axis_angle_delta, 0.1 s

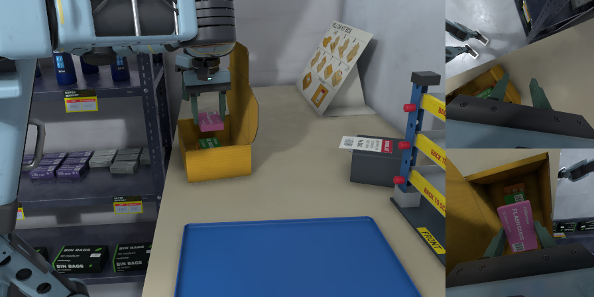R 487 84 120, 0 0 -100, -96 27 0, 57. L 510 261 138, -10 13 -99, 85 52 -2, 44. Base. Camera 106 -812 454, 39 83 -40, 90 -44 -5

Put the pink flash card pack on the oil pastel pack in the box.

right position: 0.0 0.0 -0.7; rotation: 0.15 -0.99 -0.08 0.1; gripper: 5.4
left position: 0.0 0.0 0.0
base: 0.0 0.0 0.0
